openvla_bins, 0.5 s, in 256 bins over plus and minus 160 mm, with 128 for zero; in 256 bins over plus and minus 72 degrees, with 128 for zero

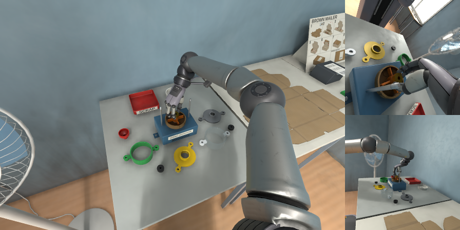R 12 -6 647, 0 67 74, -61 58 -53, 22, tips 13 22 104, 21 56 106, 5 56 106, -8 37 47. Base. Head -22 48. Camera 580, 0 -67 -74

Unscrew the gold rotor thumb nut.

128 129 128 128 194 201 106 128 123 128 128 134 128 128 133 128 128 127 132 128 128 128 128 128
